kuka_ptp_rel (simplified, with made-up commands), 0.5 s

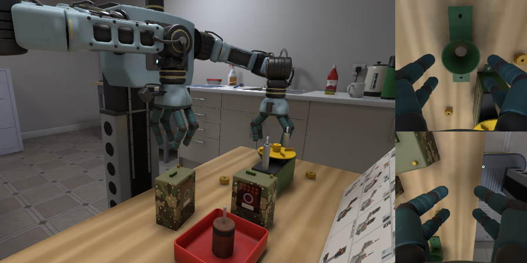R joints 74 66 -84 140 79 -90 -105, 316 -189 137, 0 0 -100, -100 1 0, 33, tips 19 -25 131, 19 25 131, -19 25 131, -19 -25 131. L joints 70 44 -82 109 74 -89 -116, 433 142 92, 0 0 -100, 100 0 0, 69, tips 18 43 131, 19 -43 131, -19 -43 131, -19 43 131. Torso joints 671. Base. Camera 693 -576 298, -60 76 -25, 78 62 2

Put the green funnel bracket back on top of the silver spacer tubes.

R: PTP_REL {A1 -1.10, A2 0.10, A3 -0.62, A4 -0.07, A5 -1.54, A6 0.74, A7 -0.03}
L: PTP_REL {A1 -0.39, A2 0.04, A3 -0.21, A4 0.03, A5 -0.44, A6 0.36, A7 0.07}
L: GRIP(69.4)
